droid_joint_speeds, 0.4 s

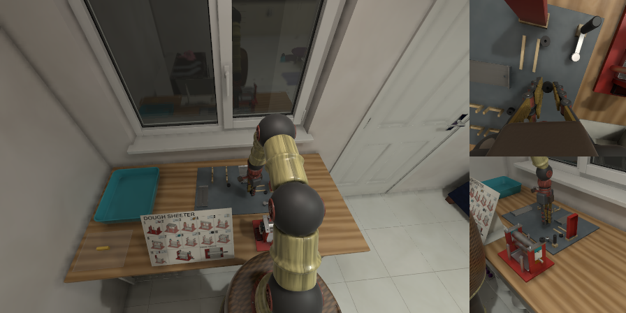R joints 23 37 36 84 0 22 75, 552 -224 86, 1 0 -100, -99 15 -1, 22. Torso joints 379. Base. Camera 51 153 1089, 60 -31 -74, -46 -89 0

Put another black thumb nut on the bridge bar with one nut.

[0.17, -0.38, 0.07, 0.36, -0.04, -0.05, -1.61, 1.00, 0.000, 0.000, 0.000, 0.000]
